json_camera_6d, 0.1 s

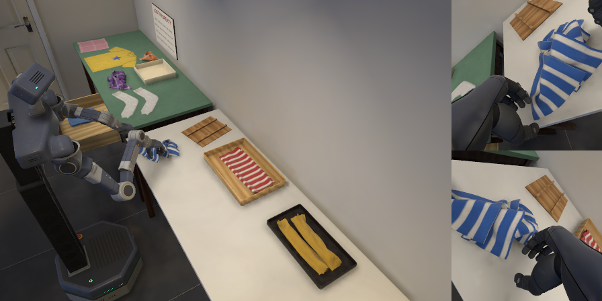R -418 25 1895, -2 78 62, 56 -51 65, 36, tips 15 22 124, 21 72 125, 4 72 125, -13 73 121, -28 74 109. L -592 -65 1995, -5 76 65, -74 41 -53, 36, tips 15 -21 124, 21 -73 126, 4 -72 126, -13 -73 122, -28 -75 109. Base. Camera 2159, 0 -75 -66
{"right": {"position": [-0.418, 0.025, 1.895], "rotation": [-0.826, -0.361, 0.434, 0.564, -0.505, 0.653], "gripper": 0.036, "thumb": [0.015, 0.022, 0.124], "index": [0.021, 0.072, 0.125], "middle": [0.004, 0.072, 0.125], "ring": [-0.013, 0.073, 0.121], "little": [-0.028, 0.074, 0.109]}, "left": {"position": [-0.592, -0.065, 1.995], "rotation": [0.667, 0.508, -0.545, -0.744, 0.409, -0.529], "gripper": 0.036, "thumb": [0.015, -0.021, 0.124], "index": [0.021, -0.073, 0.126], "middle": [0.004, -0.072, 0.126], "ring": [-0.013, -0.073, 0.122], "little": [-0.028, -0.075, 0.109]}, "base": [0.000, 0.000, 0.000]}

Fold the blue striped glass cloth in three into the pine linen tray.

{"right": {"position": [-0.433, 0.033, 1.922], "rotation": [-0.854, -0.318, 0.411, 0.520, -0.498, 0.694], "gripper": 0.036, "thumb": [0.015, 0.022, 0.124], "index": [0.021, 0.072, 0.125], "middle": [0.004, 0.072, 0.125], "ring": [-0.013, 0.072, 0.121], "little": [-0.028, 0.074, 0.109]}, "left": {"position": [-0.595, -0.049, 2.015], "rotation": [0.598, 0.555, -0.578, -0.796, 0.331, -0.506], "gripper": 0.036, "thumb": [0.015, -0.021, 0.124], "index": [0.021, -0.073, 0.126], "middle": [0.004, -0.072, 0.126], "ring": [-0.013, -0.073, 0.121], "little": [-0.027, -0.075, 0.109]}, "base": [0.000, 0.000, 0.000]}
